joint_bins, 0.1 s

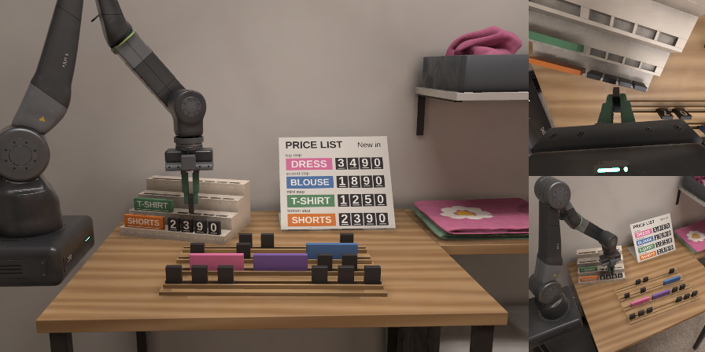R joints -22 30 110 0 40 -70, 423 78 912, 0 0 -100, 100 3 0, 11. Torso joints 465. Base. Camera 572 -1167 1225, 2 98 -20, 100 -3 -1

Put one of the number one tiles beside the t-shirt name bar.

124 127 128 128 129 106 0 128 128 128 128
